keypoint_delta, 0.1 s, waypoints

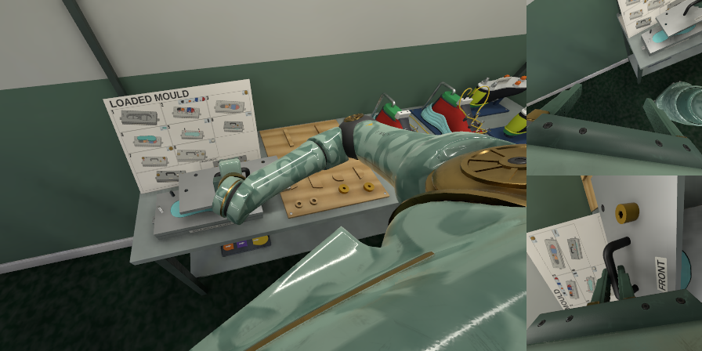R -90 465 376, -18 57 80, 13 82 -56, 14. L -449 191 -16, -15 83 54, 89 36 -30, 110. Base. Head -37 52. Camera 589, 0 79 62, 100 0 0

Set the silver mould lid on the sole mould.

R476497487501513491497490506 L500500498500500501501499501 B500500500 E503498
